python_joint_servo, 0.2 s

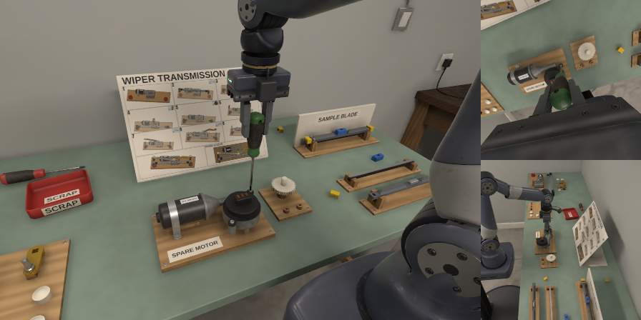R joints -17 16 93 0 71 -160, 418 114 1100, -1 0 -100, -4 -100 0, 32. Torso joints 550. Base. Camera -22 348 1359, 75 -35 -56, -40 -92 4
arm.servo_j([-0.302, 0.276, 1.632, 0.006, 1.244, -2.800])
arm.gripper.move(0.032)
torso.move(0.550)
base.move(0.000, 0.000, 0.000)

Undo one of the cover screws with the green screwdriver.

arm.servo_j([-0.299, 0.269, 1.622, 0.008, 1.260, -2.593])
arm.gripper.move(0.024)
